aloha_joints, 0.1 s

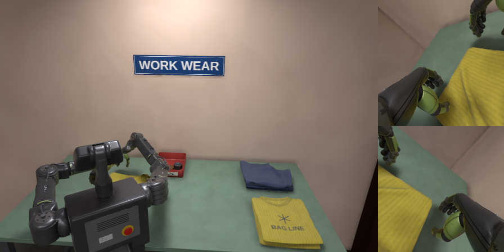R joints 73 29 -41 50 75 -79 -40, 658 -253 88, 1 1 -100, 66 75 1, 48, tips 15 15 125, 21 78 125, 4 78 126, -13 79 122, -27 81 109. L joints 97 -4 -95 81 61 -97 106, 508 -83 88, 0 1 -100, -92 -38 -1, 48, tips 15 -15 124, 21 -78 125, 4 -79 125, -13 -79 122, -27 -81 109. Torso joints 331. Base. Camera -907 173 994, 80 -47 -37, -51 -86 0
[1.686, -0.062, -1.658, 1.421, 1.072, -1.692, 1.848, 0.51, 0.015, -0.015, 0.124, 0.021, -0.078, 0.125, 0.004, -0.079, 0.125, -0.013, -0.079, 0.122, -0.027, -0.081, 0.109, 1.280, 0.514, -0.721, 0.873, 1.314, -1.385, -0.690, 0.50, 0.015, 0.015, 0.125, 0.021, 0.078, 0.125, 0.004, 0.078, 0.126, -0.013, 0.079, 0.122, -0.027, 0.081, 0.109, 0.331, 0.000, 0.000, 0.000]

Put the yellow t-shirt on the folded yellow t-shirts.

[1.684, -0.063, -1.659, 1.413, 1.071, -1.687, 1.843, 0.51, 0.015, -0.014, 0.125, 0.021, -0.078, 0.125, 0.004, -0.079, 0.125, -0.013, -0.079, 0.122, -0.027, -0.080, 0.110, 1.284, 0.507, -0.723, 0.858, 1.313, -1.383, -0.697, 0.50, 0.015, 0.014, 0.125, 0.021, 0.078, 0.126, 0.004, 0.079, 0.126, -0.013, 0.079, 0.122, -0.027, 0.081, 0.109, 0.331, -0.017, -0.028, 0.100]
